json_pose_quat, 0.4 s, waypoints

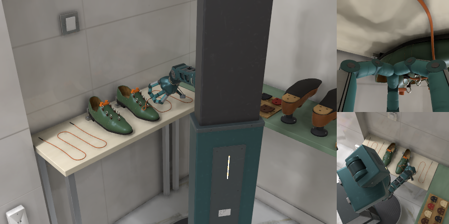R 452 183 55, 27 67 -69, -76 59 28, 0, tips 0 -7 136, 8 5 137, -7 4 137. Base. Camera -1230 386 934, 86 -14 -49, -17 -99 -1
{"arm": {"position": [0.452, 0.183, 0.055], "rotation": [0.279, -0.354, 0.848, 0.280], "gripper": 0.000, "thumb": [0.000, -0.007, 0.136], "index": [0.008, 0.005, 0.137], "middle": [-0.007, 0.004, 0.137]}, "base": [0.000, 0.000, 0.000]}

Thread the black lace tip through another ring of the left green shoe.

{"arm": {"position": [0.446, 0.111, 0.036], "rotation": [0.195, -0.177, 0.938, 0.225], "thumb": [0.000, -0.004, 0.134], "index": [0.003, 0.002, 0.132], "middle": [-0.003, 0.001, 0.133]}}
